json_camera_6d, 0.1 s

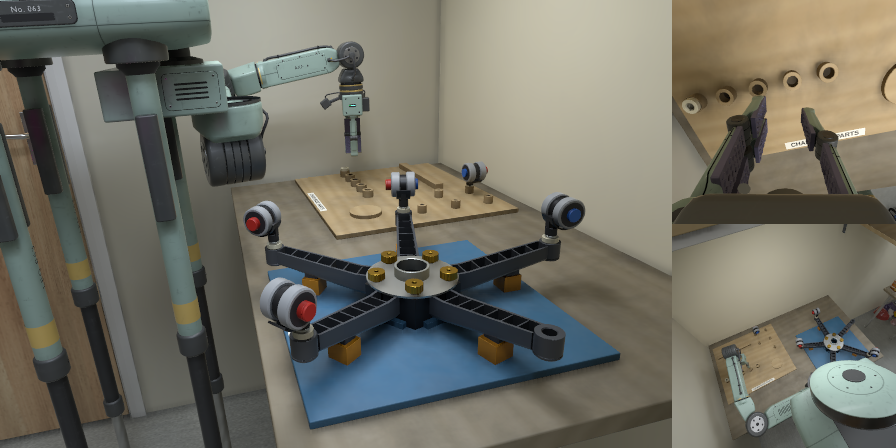R 50 -212 1379, 6 94 34, 2 34 -94, 37. Base. Camera 419, -6 -94 -35
{"arm": {"position": [0.050, -0.212, 1.379], "rotation": [0.998, -0.061, 0.001, 0.022, 0.338, -0.941], "gripper": 0.037}, "base": [0.000, 0.000, 0.000]}

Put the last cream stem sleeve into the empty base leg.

{"arm": {"position": [0.040, -0.216, 1.441], "rotation": [0.998, -0.067, 0.017, 0.040, 0.346, -0.938], "gripper": 0.037}, "base": [0.000, 0.000, 0.000]}
